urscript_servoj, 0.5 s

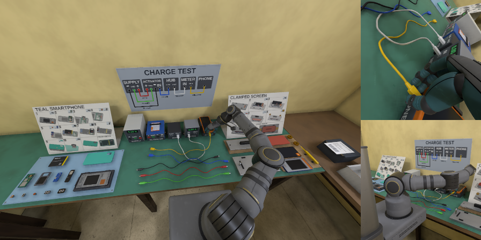R joints 61 87 86 67 -48 82 -88, 525 -107 49, 5 0 -100, 0 100 0, 15, tips 15 27 104, 22 55 106, 5 55 107. Torso joints 514. Base. Head -6 44. Camera 22 150 690, 71 -7 -70, -10 -99 0
servoj([1.0651, 1.5109, 1.4933, 1.1703, -0.8368, 1.4316, -1.5444])
rq_move(206)
set_thumb([0.015, 0.027, 0.104])
set_index([0.022, 0.055, 0.106])
set_middle([0.005, 0.055, 0.107])
set_torso([0.514])
set_base([0.000, 0.000, 0.0000])
set_head([-0.1009, 0.7692])

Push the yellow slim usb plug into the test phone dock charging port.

servoj([1.0606, 1.5111, 1.4930, 1.1629, -0.8370, 1.4414, -1.5566])
rq_move(216)
set_thumb([0.013, 0.027, 0.105])
set_index([0.020, 0.049, 0.106])
set_middle([0.005, 0.051, 0.105])
set_base([0.000, 0.000, -0.0001])
